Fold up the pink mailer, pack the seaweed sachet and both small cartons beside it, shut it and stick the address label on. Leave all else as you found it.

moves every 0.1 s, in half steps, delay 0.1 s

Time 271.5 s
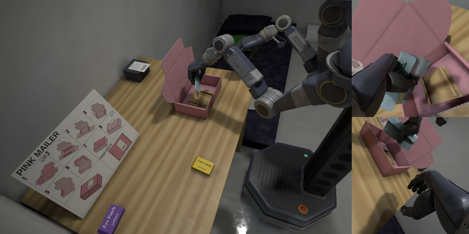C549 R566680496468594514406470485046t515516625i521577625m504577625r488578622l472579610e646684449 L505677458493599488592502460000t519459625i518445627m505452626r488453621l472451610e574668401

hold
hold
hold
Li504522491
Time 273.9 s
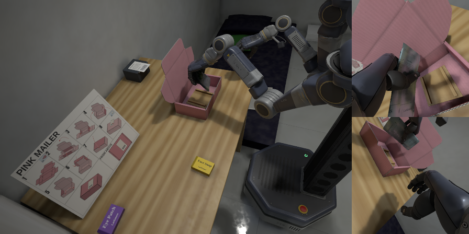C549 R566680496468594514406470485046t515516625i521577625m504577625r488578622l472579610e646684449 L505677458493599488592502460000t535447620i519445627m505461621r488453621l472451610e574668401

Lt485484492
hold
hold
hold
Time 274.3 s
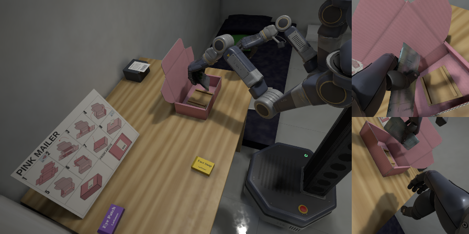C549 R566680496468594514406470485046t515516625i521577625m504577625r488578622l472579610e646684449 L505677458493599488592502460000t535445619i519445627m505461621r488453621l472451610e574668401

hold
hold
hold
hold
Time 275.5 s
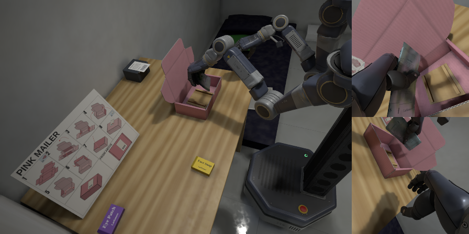C549 R562680494470595512406473478053t515513625i521581626m504581625r488581622l472584610e644684452 L504676453492599488592502460000t535446619i519446626m505461621r488453621l472451610e574668400

R439496467504464488500t500475497i500525497m500524499r500521499l500521491 L484498435
R439496467504466488500t500479494i500521494m500521496r500518497l500516492 L487496436
R441494466504466488500m500514496r500516496 L488496436
R441494466504466488500t500493496l500504497 L486496434
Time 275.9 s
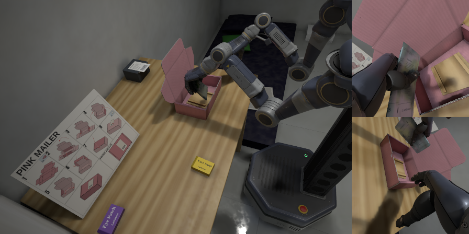C549 R548679487477597509413484453096t515485622i521609622m504609623r488606620l472606601e631684466 L501676440493599488591502460000t535445619i519446626m505461621r488453621l472451610e574672394

R441496466504466488500r500505498l499504497 L484496435
R439496467504466490500 L487496436
R438498465502468490500 L487498436
R431508453499470487500 L487498436e502504488
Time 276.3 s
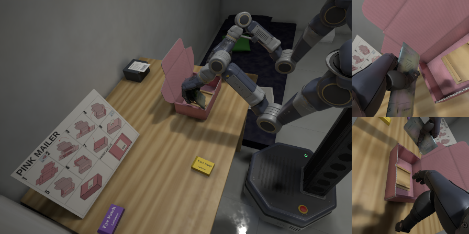C549 R534679480485599506428494431096t515481619i521613620m504613622r488613618l472610598e616678477 L497675425493599488591502460000t535445619i519446626m505461621r488453621l472451610e574675388

R424520441497472488500 L489496442
R420524433495474489500 L494496464
R423528434495476489500
R438536445494480492500
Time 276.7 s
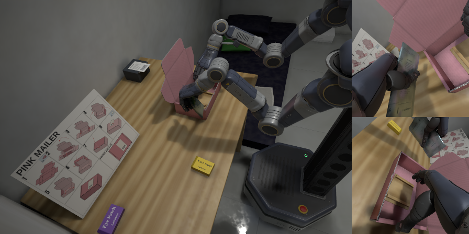C549 R519683469494600502442498418096t515481619i521613620m504613622r488614618l472611598e600669480 L495675416493599488591502460000t535445619i519446626m505461621r488453621l472451610e574676386

R457546459496486495500
R476558473
R491564484
R500542494
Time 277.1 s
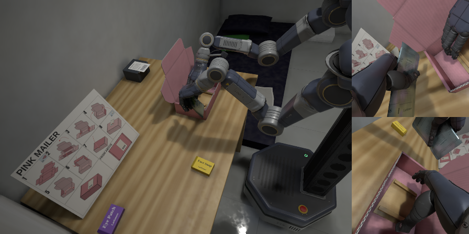C549 R509695459499600500452499412096t515481619i521613620m504613622r488614618l472611598e592664478 L495675416493599488592502460000t535445619i519446626m505461621r488453621l472451610e574676386

hold
hold
R502498499
hold
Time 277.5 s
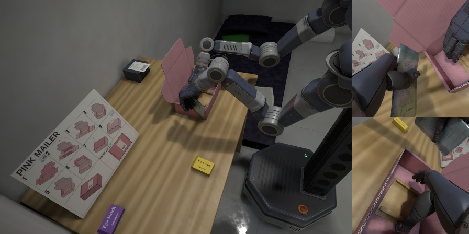C549 R508699458499600499451499413096t515481619i521613620m504613622r488614618l472611598e593665477 L495675416493599488592502460000t535445619i519446626m505461621r488453621l472451610e574676386

hold
hold
R502498499
hold
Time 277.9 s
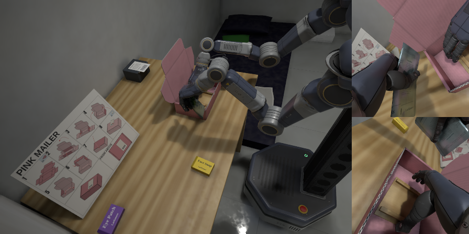C549 R508699458499600499451499413096t515481619i521613620m504613622r488614618l472611598e593665477 L495675416493599488592502460000t536445619i519447626m505461621r488453621l472451610e574676386

hold
hold
hold
hold
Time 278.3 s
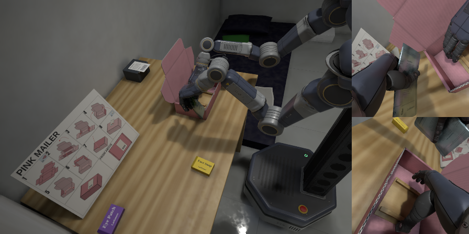C549 R508698458499600499451499413096t515481619i521613620m504613622r488614618l472611598e593665477 L495675416493599488592502460000t536444618i519448626m505461621r488453621l472451610e574676386

hold
Lt483487494
hold
hold
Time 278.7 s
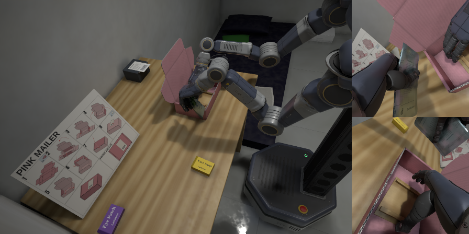C549 R508698458499600499451499413096t515481619i521613620m504613622r488614618l472611598e593665477 L495675416493599488592502460000t537444618i519448626m505461621r488453621l472451610e574676386

hold
hold
hold
hold
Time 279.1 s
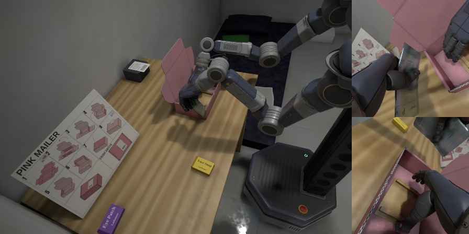C549 R508698458499600499451499413096t515481619i521613620m504613622r488614618l472611598e593665477 L495675416493599488592502460000t538443617i519450625m505461621r488453621l472451610e574676386

hold
hold
hold
hold
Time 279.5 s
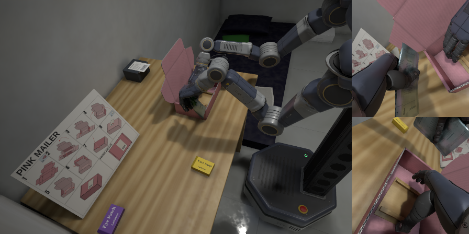C549 R508698458499600499451499413096t515481619i521613620m504613622r488614618l472611598e593665477 L495675416493599488592502460000t538443617i519450625m505461621r488453621l472451610e574676386

hold
hold
R500514500
R498530501
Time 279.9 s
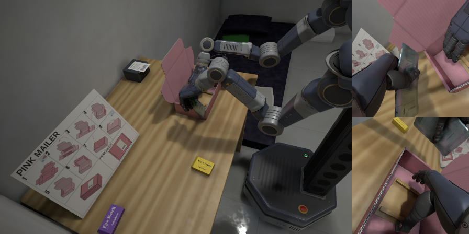C549 R508699458498600499451499413096t515481619i521613620m504613622r488614618l472611598e593665477 L495675416493599488592502460000t538443617i519450625m505461621r488453621l472451610e574676386

R500538500
R500534500
R500520500
R502506499
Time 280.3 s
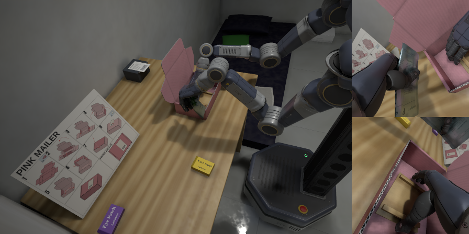C549 R508707458499600499451499413096t515481619i521613620m504613622r488614618l472611598e593666476 L495675416493599488592502460000t538443617i519450625m505461621r488453621l472451610e574676386

hold
hold
hold
hold
hold
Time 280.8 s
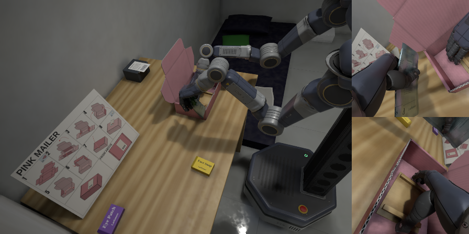C549 R508707458499600499451499413096t515481619i521613620m504613622r488614618l472611598e594666476 L495675416493599488592502460000t538443617i519450625m505461621r488453621l472451610e574676386

Rt500503502i500496502m500495502r500496502l500496503
Rt500511506i500489506m500487504r500489504l500490507
Rt500509505r500489504
Rt500498499i500489504m500502500r500490502l501491505
Rt500506502i500498501m500500501r500498500l500499501
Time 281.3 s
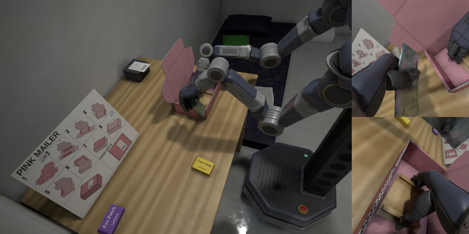C549 R508706458498600499451499413096t515485622i521605624m504605625r488603622l472601604e593666476 L495675416493599488592502460000t538443617i519450625m505461621r488453621l472451610e574676386

Rt500513504i500495502m500496501r500498500l500499501
R503504501t500515505r500498500
Rt500511503i500496501
Rt500511503i500496501l500499500
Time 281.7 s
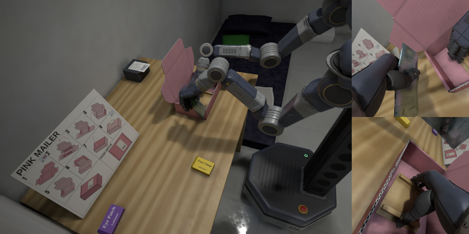C549 R508706458498600499451498413096t515487623i521603625m504605625r488600621l472599605e593666476 L495675416493599488592502460000t538443617i519450625m505461621r488453621l472451610e574676386

Rt500512503i500495501
Rt500513504m500496501
hold
Rt500515504i500495502m500495501r500497501
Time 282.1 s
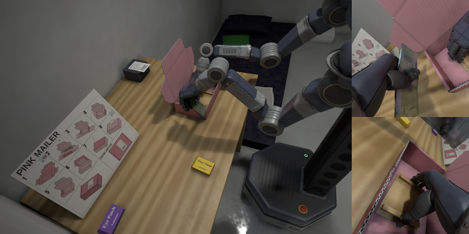C549 R508706458498600499451498413096t515488623i521602625m504604625r488600621l472598605e593666476 L495675416493599488592502460000t538442617i519450625m505461621r488453621l472451610e574676386

Rt500517504i500494502
hold
hold
hold
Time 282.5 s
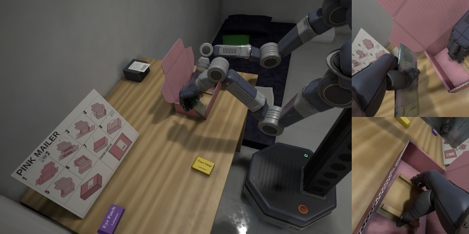C549 R508706459498600499451498413096t515488623i521602625m504603625r488601622l472598605e593666476 L495675416493599488592502460000t538442617i519451625m505461621r488453621l472451610e574676386

hold
hold
hold
hold
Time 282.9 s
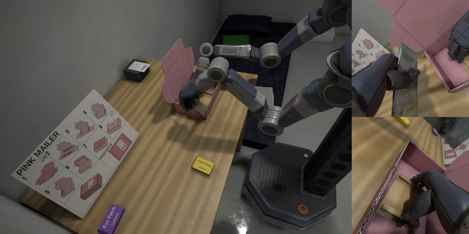C549 R508706459498600499451498413096t515488623i521602625m504603625r488600622l472598605e593666476 L495675416493599488592502460000t538442617i519450625m505461621r488453621l472451610e574676386

hold
hold
hold
hold
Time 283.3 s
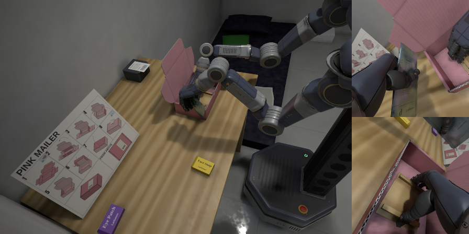C549 R508706459498600499451498413096t515488623i521602625m504603625r488600622l472598605e593666476 L495675416493599488592502460000t538442617i519450625m505461621r488453621l472451610e574676386

hold
hold
hold
hold
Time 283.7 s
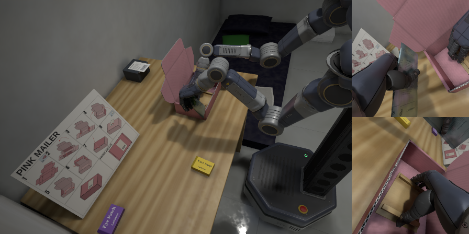C549 R508706459498600499451498413096t515488623i521602625m504603625r488600622l472598605e593666476 L495675416493599488592502460000t538442617i519450625m505461621r488453621l472451610e574676386

hold
hold
hold
R503484497
R504460498
